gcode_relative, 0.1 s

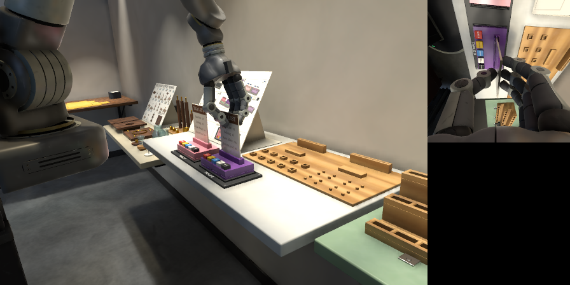R 510 -76 151, 5 -18 -98, 98 -18 8, 6, tips 0 -16 176, 30 14 178, 0 13 179, -30 14 178. Base. Camera -45 -681 327, 61 74 -29, 76 -65 -7

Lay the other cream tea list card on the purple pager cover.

G91 G1 X-0.3 Y-0.6 Z15.2 A0.0 B0.0 C0.0 S15.4
